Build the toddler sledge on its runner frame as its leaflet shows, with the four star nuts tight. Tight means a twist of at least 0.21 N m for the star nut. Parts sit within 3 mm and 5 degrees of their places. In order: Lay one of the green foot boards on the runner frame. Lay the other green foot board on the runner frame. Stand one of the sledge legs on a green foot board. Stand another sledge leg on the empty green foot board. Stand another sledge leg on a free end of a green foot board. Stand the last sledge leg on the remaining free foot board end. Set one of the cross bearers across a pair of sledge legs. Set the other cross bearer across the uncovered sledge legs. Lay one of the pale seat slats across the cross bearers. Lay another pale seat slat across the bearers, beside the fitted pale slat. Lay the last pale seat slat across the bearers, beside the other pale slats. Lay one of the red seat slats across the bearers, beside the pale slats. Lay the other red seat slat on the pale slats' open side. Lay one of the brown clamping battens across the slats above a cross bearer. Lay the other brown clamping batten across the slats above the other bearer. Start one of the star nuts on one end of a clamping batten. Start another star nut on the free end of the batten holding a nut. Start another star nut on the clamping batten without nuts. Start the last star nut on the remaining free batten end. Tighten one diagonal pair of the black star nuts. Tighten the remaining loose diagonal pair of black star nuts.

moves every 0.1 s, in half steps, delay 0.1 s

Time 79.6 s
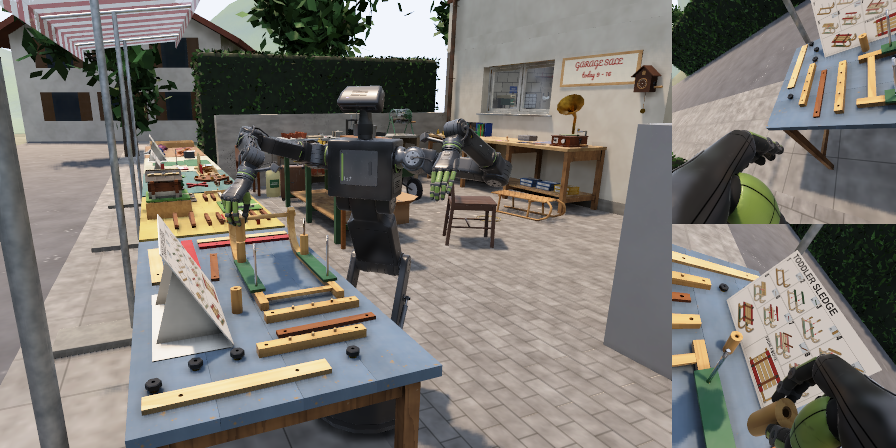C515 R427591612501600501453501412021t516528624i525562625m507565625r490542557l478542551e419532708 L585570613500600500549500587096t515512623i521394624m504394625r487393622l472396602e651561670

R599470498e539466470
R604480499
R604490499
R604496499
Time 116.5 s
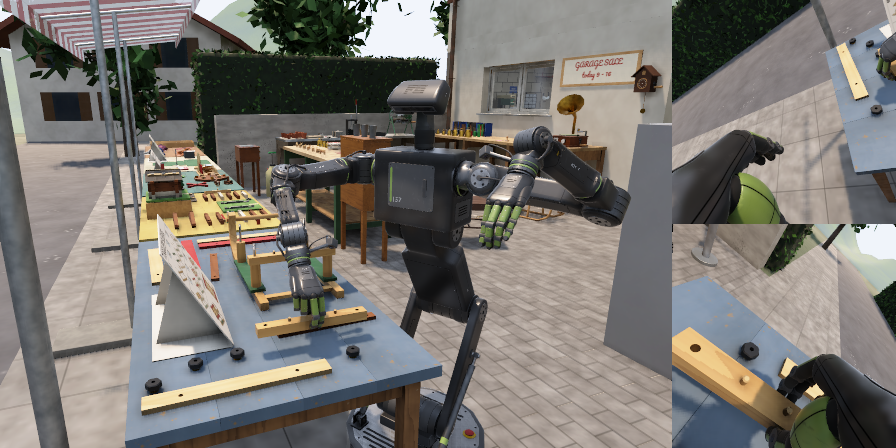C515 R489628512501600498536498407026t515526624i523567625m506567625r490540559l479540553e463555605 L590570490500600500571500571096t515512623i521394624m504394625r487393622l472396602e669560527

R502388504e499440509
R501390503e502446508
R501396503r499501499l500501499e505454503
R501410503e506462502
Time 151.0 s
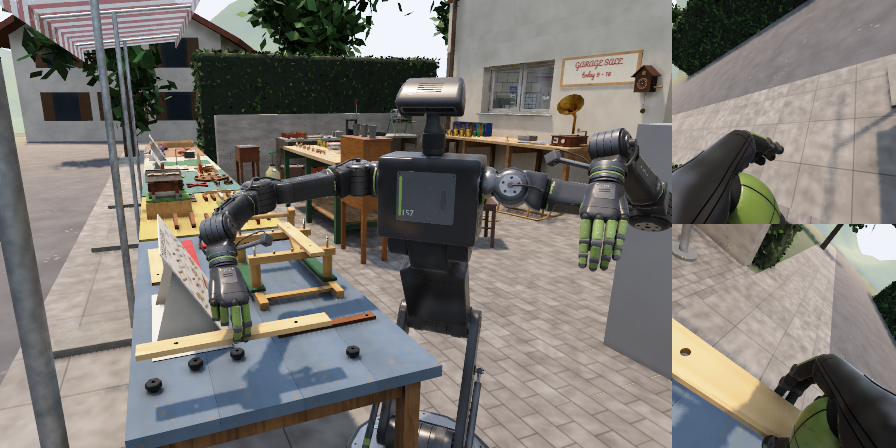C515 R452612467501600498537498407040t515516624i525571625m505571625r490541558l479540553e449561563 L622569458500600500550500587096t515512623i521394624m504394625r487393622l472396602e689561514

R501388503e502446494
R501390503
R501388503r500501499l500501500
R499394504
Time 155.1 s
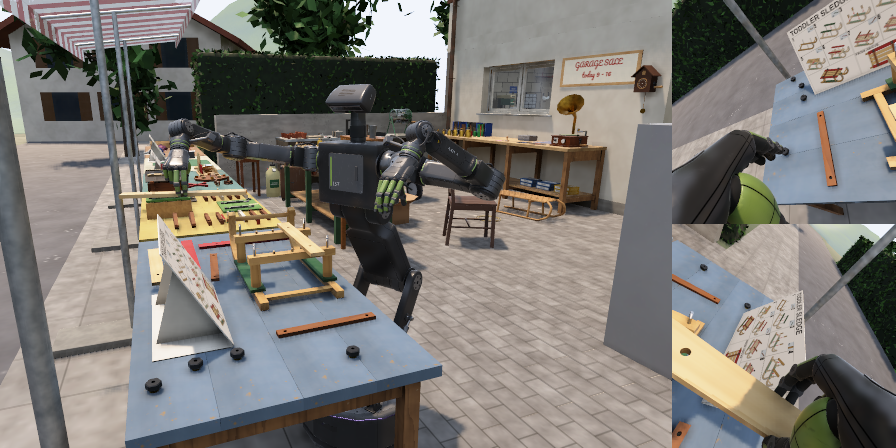C515 R379569620501600498511498401040t515516624i525571625m505571625r490542556l478542551e403541708 L541569567500600499571500571096t515512623i521394624m504394625r487393622l472396602e621560602

hold
hold
hold
Rt504545484i496476492m500479492r500501499
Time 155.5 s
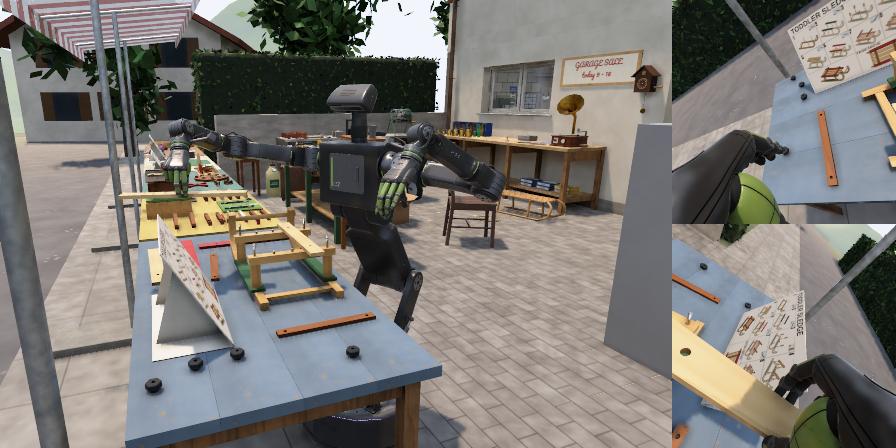C515 R380569617500600499511499401040t515516624i525571625m505571625r490542556l478542551e403541708 L542570564500600500571500571096t515512623i521394624m504394625r487393622l472396602e621560602

hold
hold
hold
hold
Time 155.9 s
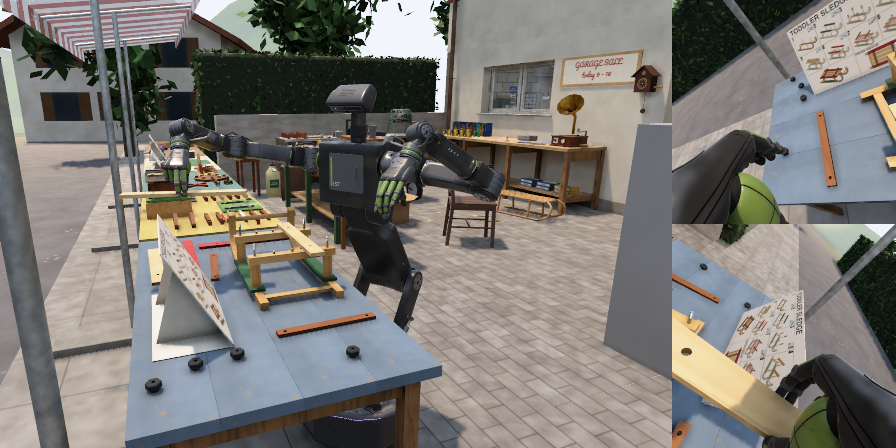C515 R379569619501600499511499401040t514516624i523571625m506571625r490543556l478542551e403541709 L541569566500600500571500571096t515512623i521394624m504394625r487393622l472396602e621561602

R508492503500504500500
R517488507500508500500
R534488510500516500500
R551494510500524500500
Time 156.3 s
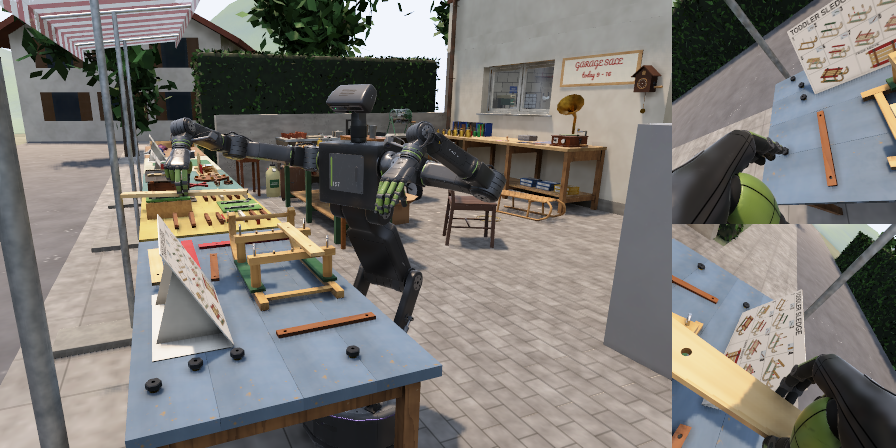C515 R381568618500600499508499400040t514516624i523571625m506571625r490543556l478542551e403540710 L541570565500600500571500571096t515512623i521394624m504394625r487393622l472396602e621561602

R566498510498530499500
R574498511498534499500
R577496510500536500500
R577498510500538500500
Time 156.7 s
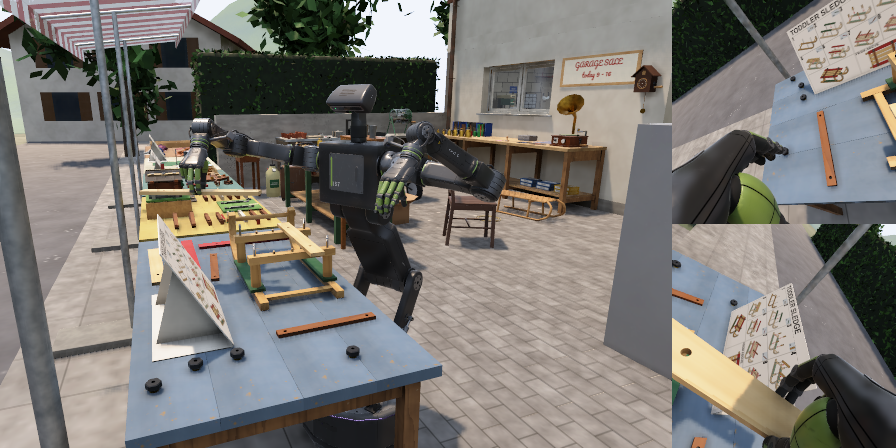C515 R394568620500600498487498401040t514516624i523571625m506571625r490543556l478542551e402538718 L541570565500600500571500571096t515512623i521394624m504394625r487393622l472396602e621561602

R577498510500538500500
R576498512501538498500e508470491
R576496512501536498500e511466483
R577496510501536498500
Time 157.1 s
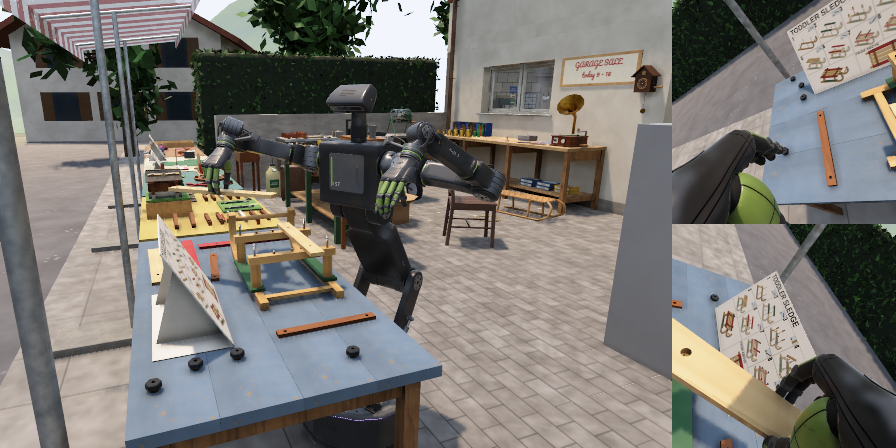C515 R410568622499600499460498408040t514516624i523571625m506571625r490543556l478542551e403533719 L541570565500600500571500571096t515512623i521394624m504394625r487393622l472396602e621560602

R577498510500538500500
R577498510500538500500
R576500512501536498500
R576504512501536498500
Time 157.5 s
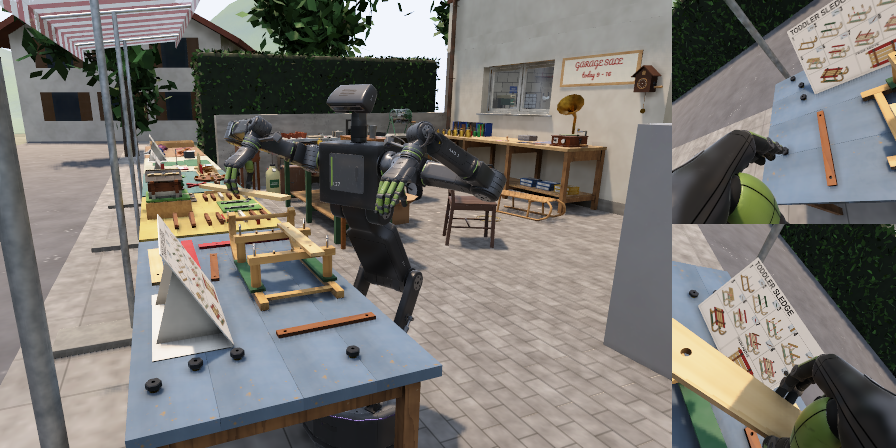C515 R427568624498600499437498423040t514516624i523571625m506571625r490543556l478542551e406527712 L542570565500600500571500571096t515512623i521394624m504394625r487393622l472396602e621560602

R574514511500538500500
R574526511500538500500e538474432
R572548511501536498500e538486427
R566566510501532498500e536508423
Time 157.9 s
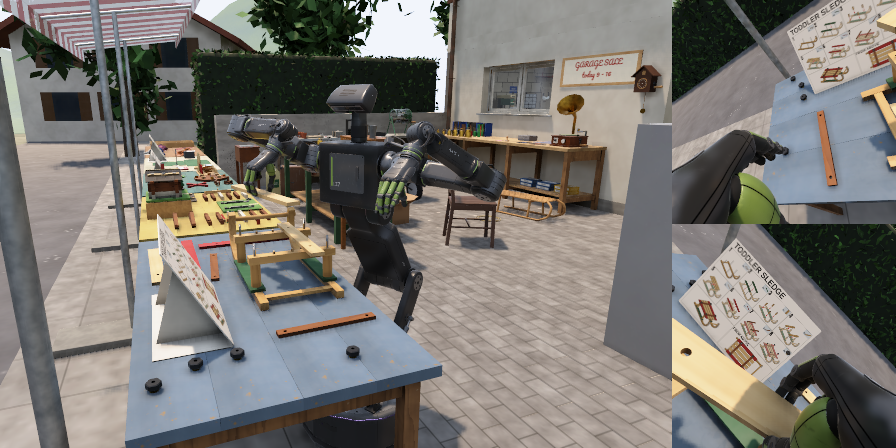C515 R443571626498600500418498443040t514516624i523571625m506571625r490543556l478542551e413521698 L542570565500600500571500571096t515512623i521394624m504394625r487393622l472396602e621560602

R551584507500526500500e526526431
R536594507500518500500e521540439
R520594506500510500500e515544452
R508588505500506500500e506546466
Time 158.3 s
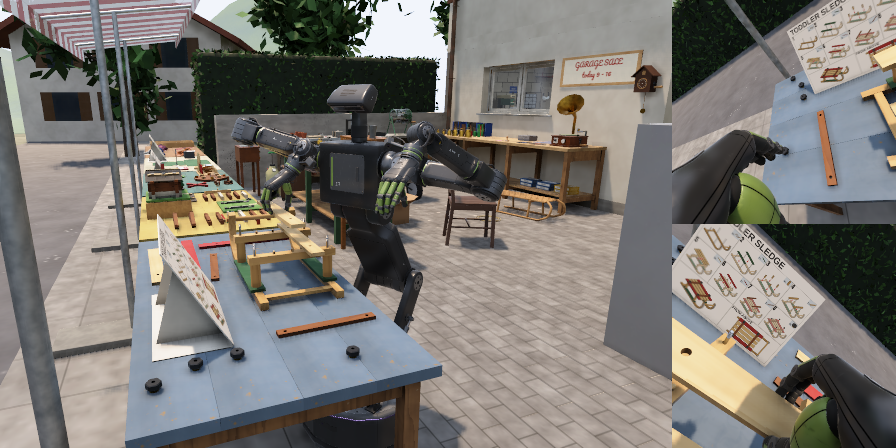C515 R455589627498600500408498460040t514516624i523571625m506571625r490543556l478542551e419525683 L542570565500600500571500571096t515512623i521394624m504394625r487393622l472396602e621560602

R502566504e503538478
R501542503e502526487
R501518503e503512492
hold
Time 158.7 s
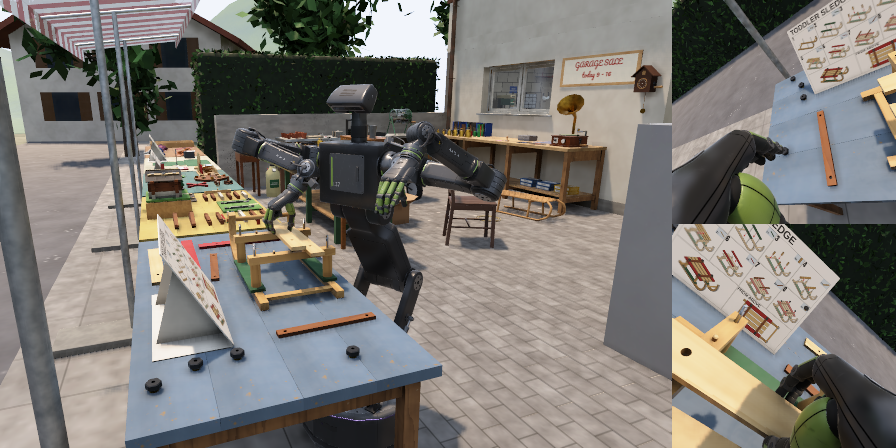C515 R456604627498600501407498462040t514516624i523571625m506571625r490543556l478542551e420533678 L541570565500600500571500571096t515512623i521394624m504394625r487393622l472396602e621560602

hold
hold
Ri498477493
hold
R498496503
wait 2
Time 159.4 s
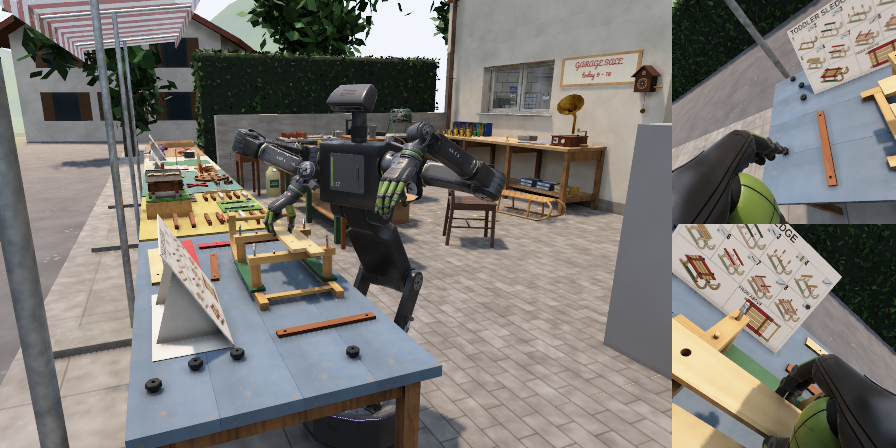C515 R456605627498600501407499462040t514516624i523571626m506571625r490543556l478542551e420534678 L542570565500600500571500571096t515512623i521394624m504394625r487393622l472396602e621560602

hold
R501506503498500499500
R499512504499500497500
R499512504
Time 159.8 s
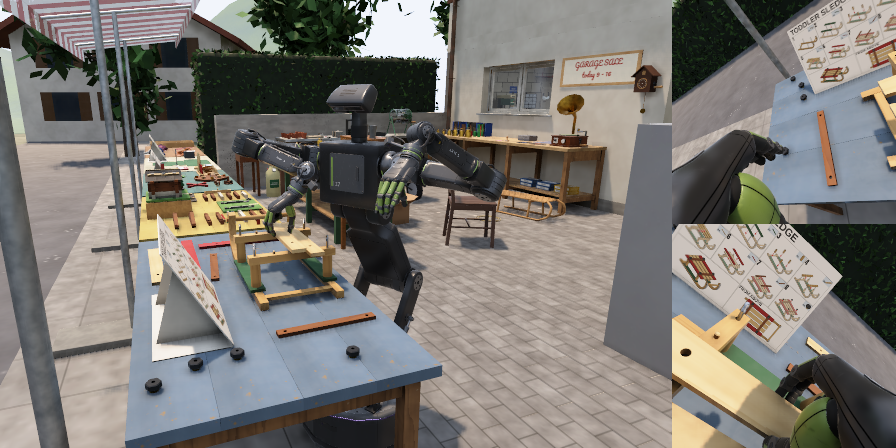C515 R456606627499600500407499462040t514516624i523571626m506571625r490543556l478542551e420534678 L542570565500600500571500571096t515512623i521394624m504394625r487393622l472396602e621560602

R499506502
R501504503
R501504503
R501506503
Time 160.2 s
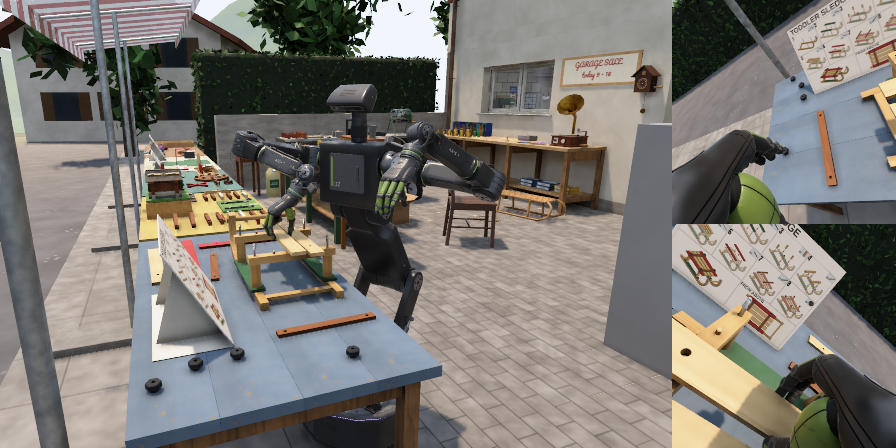C515 R456608627499600500407500462040t514516624i523571626m506571625r490543556l478542551e420536678 L542570565500600500571500571096t515512623i521394624m504394625r487393622l472396602e621560602

R501506503
R498506503
R498506503
hold
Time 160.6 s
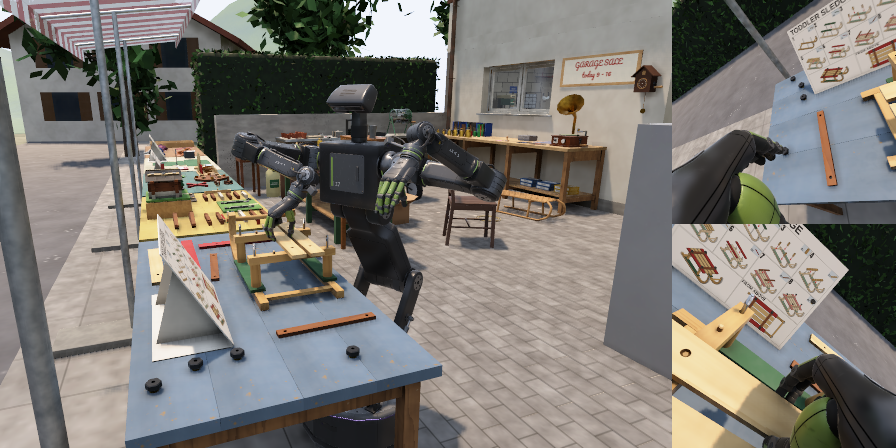C515 R456610627499600500407500462040t514516624i523571626m506571625r490543556l478542551e420537678 L542570565500600500571500571096t515512623i521394624m504394625r487393622l472396602e621560602

hold
R501500503t503535490i499482495m500484494
Rt501512499i500494499m500494499
Rt500499500i500501500m500501500
Rt500497500i499503500m500503500
Rt500496500i499505500m500505500
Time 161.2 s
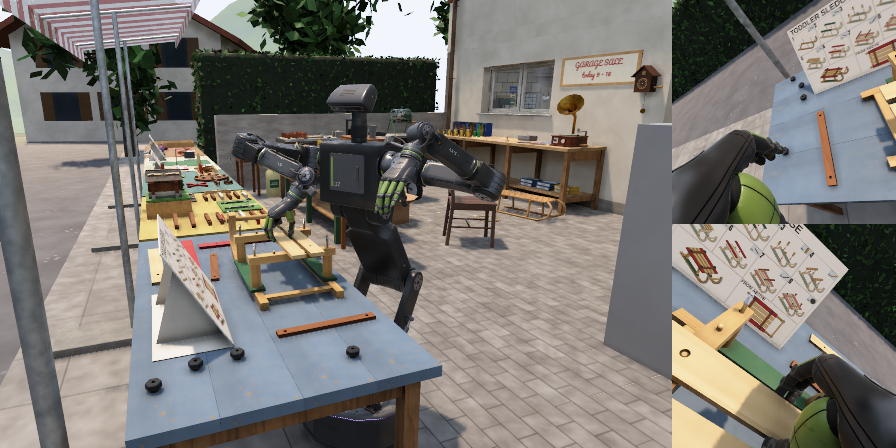C515 R456610627499600500407500463043t514514625i523572626m506572626r490543556l478542551e420537677 L542570565500600500571500571096t515512623i521394624m504394625r487393622l472396602e621560602

Rt501495500i500509500m500509500r500498504l501498502
Rt501496500i501507500m500507500l500499503
Rt502497500i501503500m500503500r500498507l501498506
R502496504r500500504l500499504
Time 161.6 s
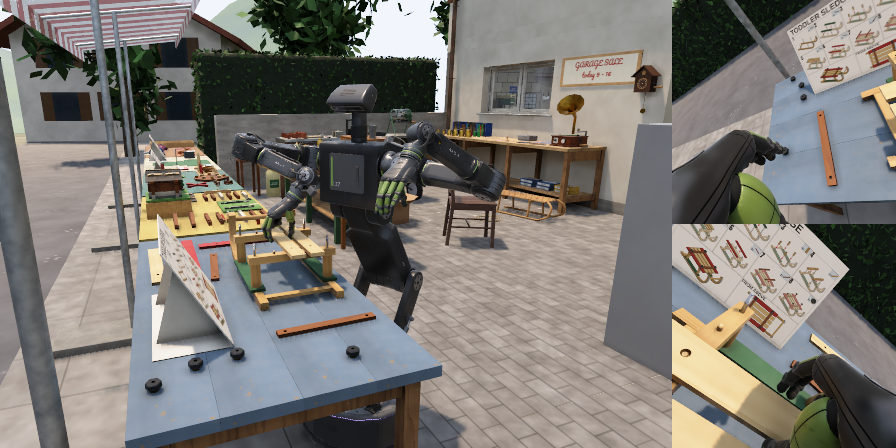C515 R456610627500600500407500462052t514514624i523581626m506581626r490541559l478540553e419537677 L541570565500600500571500571096t515512623i521394624m504394625r487393622l472396602e621560602

R502484504r500500502
R501470503r500500502l500500502
R495462504
R485466505t500501500r500500502
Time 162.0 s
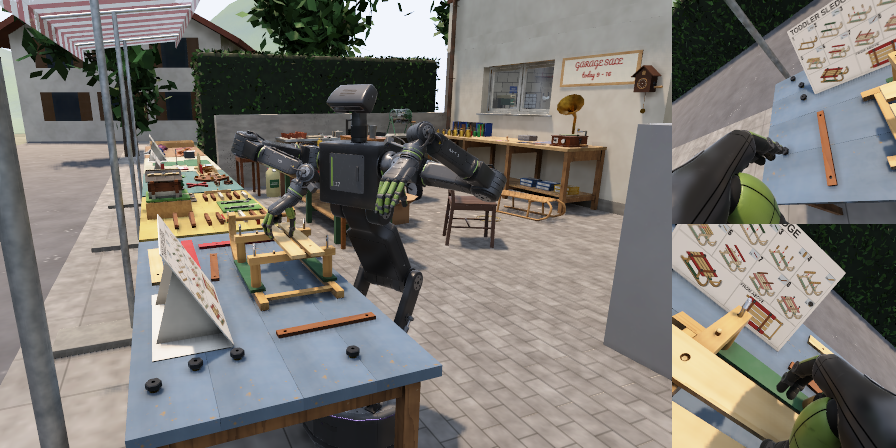C515 R456606627499600500407500462054t516512625i524580626m506580626r490541563l478539558e419536678 L542570565500600500571500571096t515512623i521394624m504394625r487393622l472396602e621560602

R463478505t500502500r500500502l501500501
R439492505l501500501e473492542
R415498506r500499501e464496558
R400498506t499501500e461502567
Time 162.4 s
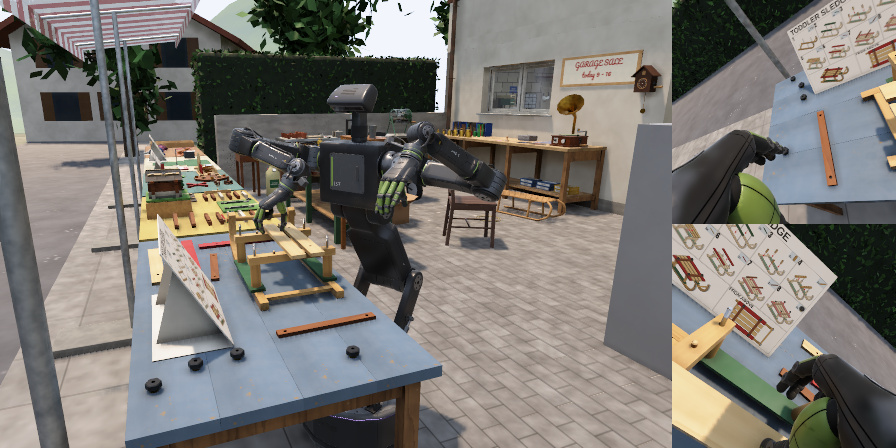C515 R446603628499600501407500462052t516513625i524580626m506580626r490541566l479539559e415533685 L542570565500600500571500571096t515512623i521394624m504394625r487393622l472396602e621560602

R395496507e464504570
R395496510
R397498511
R396498513
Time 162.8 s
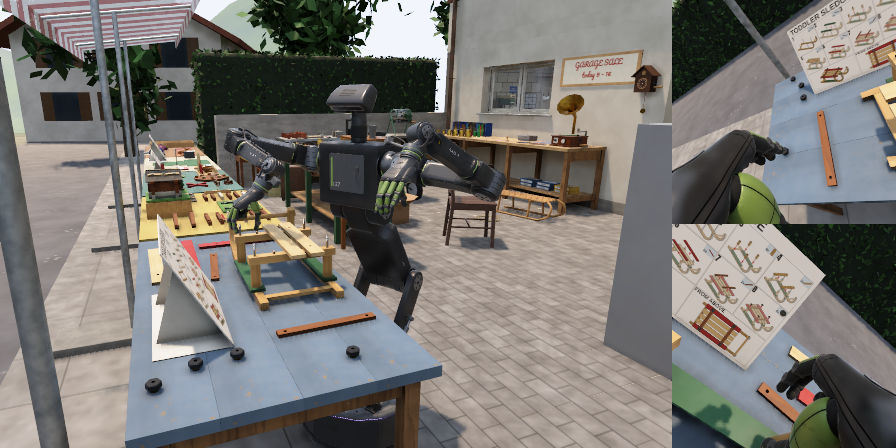C515 R424603629500600501407500462052t515514625i524580626m506580626r490540566l479539559e408534699 L541570565500600500571500571096t515512623i521394624m504394625r487393622l472396602e621560602

R396498513
R396498516497498501500e485508555
R396498520e488506554
R396496523e491508547
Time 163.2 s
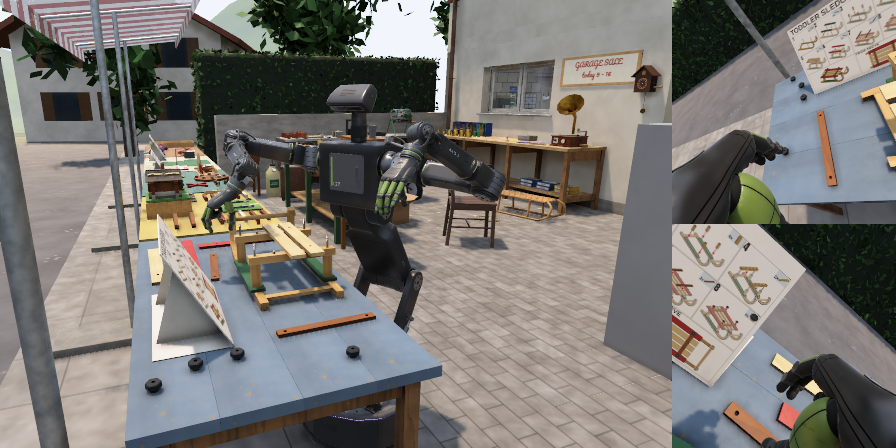C515 R401603631500600500408500461052t515514625i524580626m506580626r490540566l479539559e403537712 L541570565500600500571500571096t515512623i521394624m504394625r487393622l472396602e621560602

R397498526
R399498530
R400498532
R400498535
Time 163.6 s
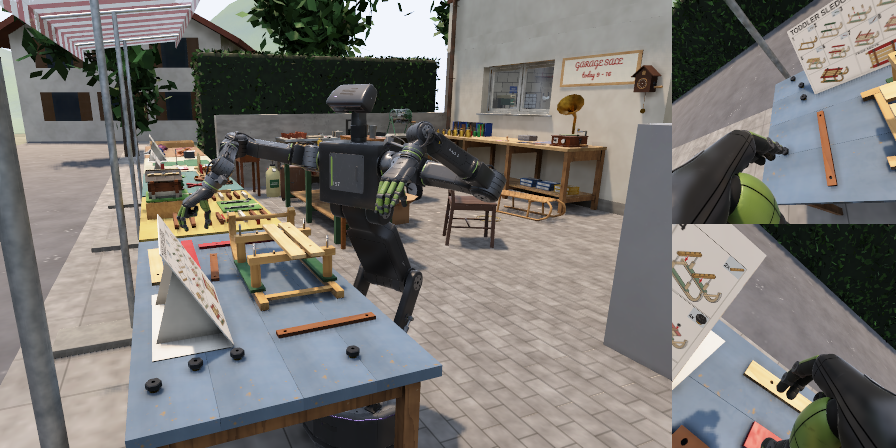C515 R379603636500600500408500461052t515514625i524580626m506580626r490540566l479539559e402539722 L541570565500600500571500571096t515512623i521394624m504394625r487393622l472396602e621561602

R403496539e499508528
R404498544500498500500e499506523
R406498548e498510521
R411504552499500502500e498514518
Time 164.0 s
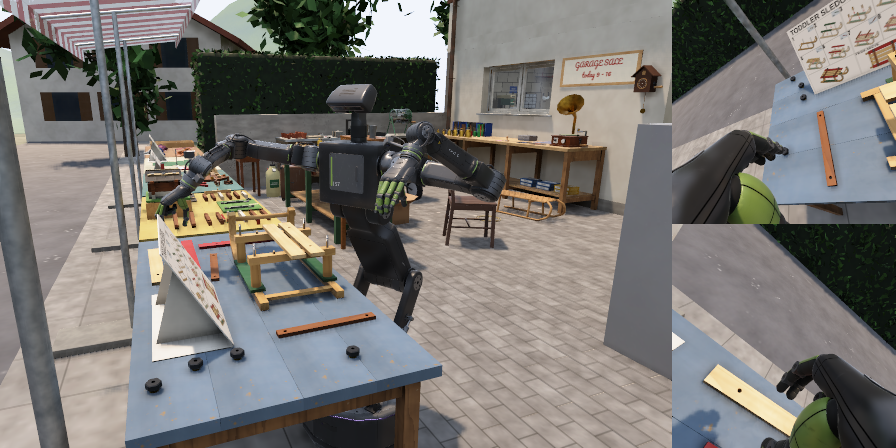C515 R358603645500600500408500461052t515514625i524580626m506580626r490540566l479539559e401541728 L541570565500600500571500571096t515512623i521394624m504394625r487393622l472396602e621561602

R414520551e498516511
R422538547
R438562536
R456582526
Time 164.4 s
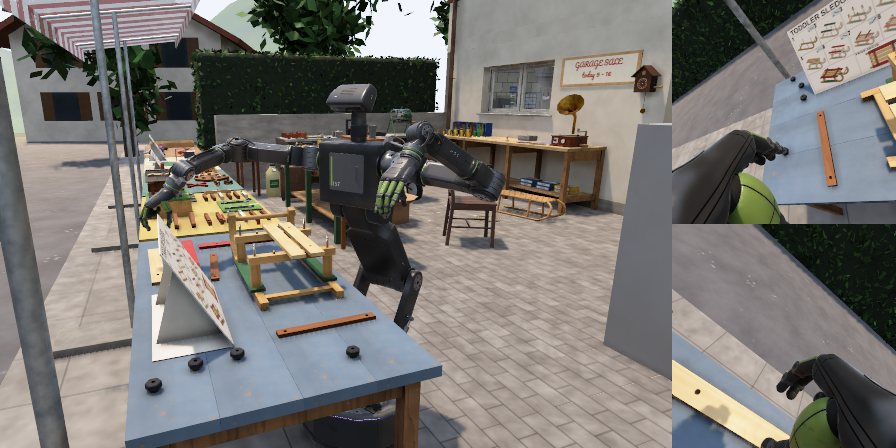C515 R340609655500600500408500461051t515514625i524580626m506580626r490540566l479539559e401545730 L541569566500600500571500571096t515512623i521394624m504394625r487393622l472396602e621561602

R475590517
R489584510
R498564503
R500540500e501512484
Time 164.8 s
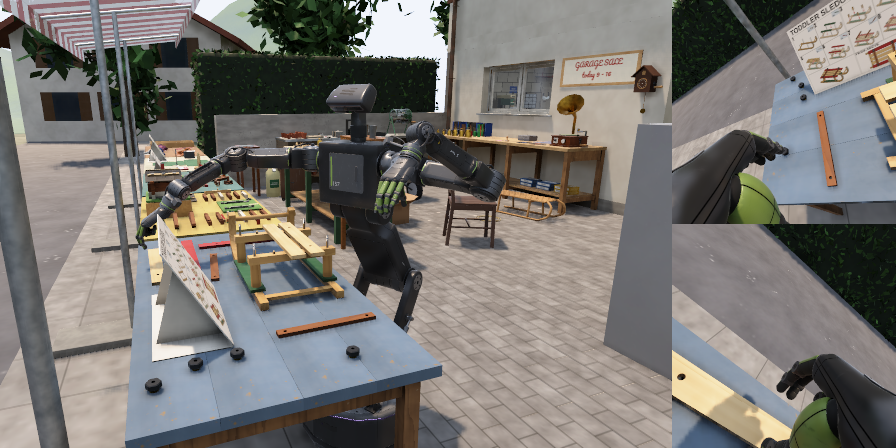C515 R335628658500600500408500461051t515514625i524580626m506580626r490540566l479539559e400554727 L541570566500600500571500571096t515512623i521394624m504394625r487393622l472396602e621561602

R503518499
R502504501
hold
hold
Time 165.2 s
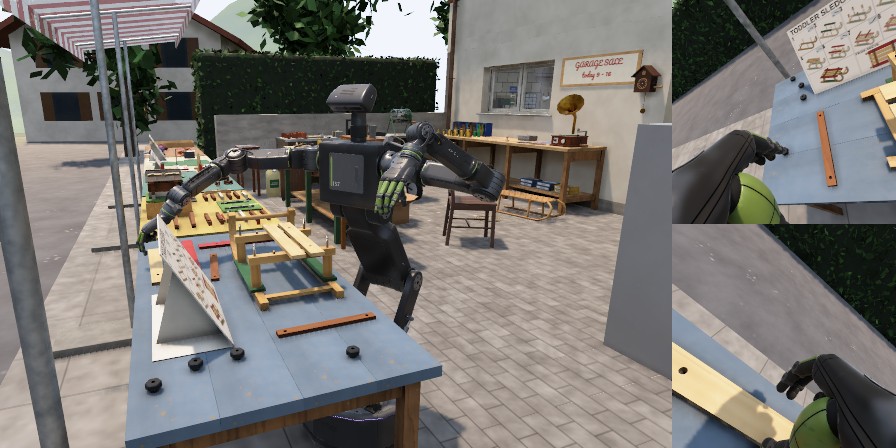C515 R335632658500600500408500461051t515514625i524580626m506580626r490540566l479539559e400556725 L541570566500600500571500571096t515512623i521394624m504394625r487393622l472396602e621561602

hold
hold
R503498499
R504498501
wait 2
